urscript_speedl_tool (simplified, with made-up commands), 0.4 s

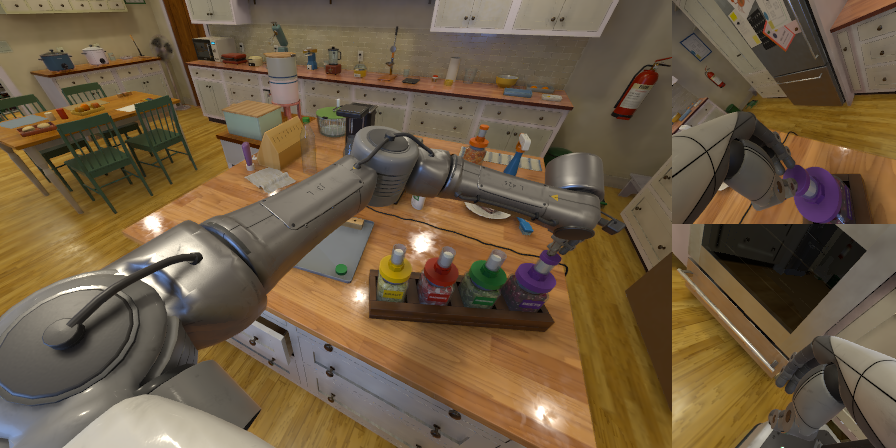R 217 1132 -328, 0 100 1, -23 0 -97, 30, tips 15 28 134, 25 74 135, 6 74 135, -11 74 131. L 516 440 430, 0 100 0, -90 0 -43, 12, tips 16 -37 133, 25 -64 135, 7 -65 135, -11 -44 72. Base. Head 35 40. Camera 1603, 0 64 76, 100 0 0

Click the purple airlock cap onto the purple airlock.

right: speedl(in_tool([0.000, 0.000, 0.000, 0.00, 0.00, 0.00]), a=5)
right: rq_move(182)
right: set_thumb([0.000, 0.000, 0.000])
right: set_index([0.000, 0.000, 0.000])
right: set_middle([0.000, 0.000, 0.000])
right: set_ring([0.000, 0.000, 0.000])
left: speedl(in_tool([0.001, -0.003, 0.040, 0.00, 0.00, 0.00]), a=5)
left: rq_move(227)
left: set_thumb([0.000, 0.008, 0.003])
left: set_index([0.002, -0.004, 0.003])
left: set_middle([0.000, -0.004, 0.002])
left: set_ring([0.000, 0.000, 0.000])
set_base([0.000, 0.000, 0.000])
set_head([0.00, 0.00])
